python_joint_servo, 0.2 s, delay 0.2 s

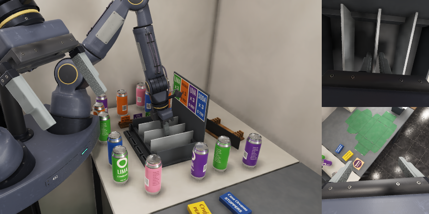R joints 13 -17 26 106 -22 56 16, 408 -236 1293, 61 -2 -79, -3 -100 0, 110. L joints 14 31 -17 126 -79 13 94, 353 370 883, 15 15 -98, 72 -69 0, 17. Torso joints 591. Base. Camera 647 -525 1467, -30 84 -45, 94 35 4
right.servo_j([0.233, -0.297, 0.449, 1.856, -0.380, 0.978, 0.272])
right.gripper.move(0.110)
left.servo_j([0.240, 0.538, -0.301, 2.203, -1.375, 0.220, 1.636])
left.gripper.move(0.017)
torso.move(0.591)
base.move(0.000, 0.000, 0.000)

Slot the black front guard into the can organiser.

right.servo_j([0.233, -0.299, 0.448, 1.857, -0.379, 0.978, 0.271])
left.servo_j([0.310, 0.438, -0.188, 2.210, -1.184, 0.315, 1.422])
